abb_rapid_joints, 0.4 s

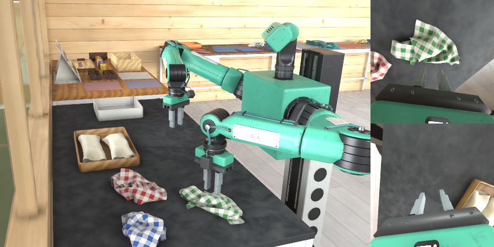R joints 116 39 -100 120 -70 86 -41, 457 -125 139, -1 -1 -100, 86 51 -1, 38. L joints 114 67 -107 119 100 -90 80, 485 338 92, 0 0 -100, -49 87 0, 28. Torso joints 494. Base. Camera 896 1266 649, -31 -89 -33, -95 32 2
T_ROB_R: MoveAbsJ [115.6,38.6,-100.4,120.2,-69.7,85.6,-41.5], vmax, fine, tool0;
T_ROB_R: g_MoveTo 38.3;
T_ROB_L: MoveAbsJ [113.7,67.1,-107.0,119.0,100.4,-89.8,79.7], vmax, fine, tool0;
T_ROB_L: g_MoveTo 27.8;
Set_torso [494.3];
Set_base [0.0,0.0,0.0];

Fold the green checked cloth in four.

T_ROB_R: MoveAbsJ [115.7,38.6,-100.4,120.2,-69.6,85.6,-41.5], vmax, fine, tool0;
T_ROB_L: MoveAbsJ [110.1,57.5,-108.9,113.2,98.7,-83.8,81.6], vmax, fine, tool0;
